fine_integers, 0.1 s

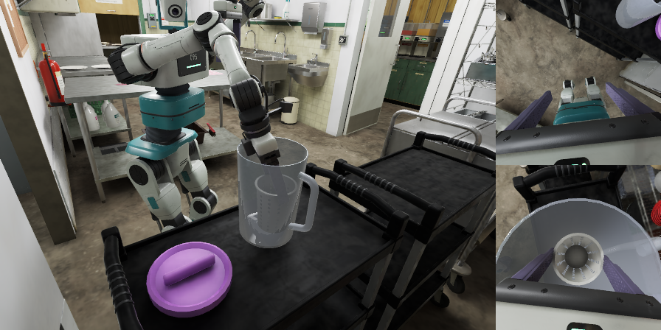R 600 -349 950, 29 19 -94, 55 -83 0, 109. L 305 -17 1226, 0 0 -100, 0 -100 0, 128. Camera 738 -940 1327, -31 83 -47, 93 37 3
60037,-34895,94978,-28700,-8652,-5148,10926,30499,-1734,122636,31392,27,12,12800

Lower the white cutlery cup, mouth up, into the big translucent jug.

60198,-34784,93860,-28713,-8645,-5173,10692,30483,-1721,122626,31393,28,7,12800
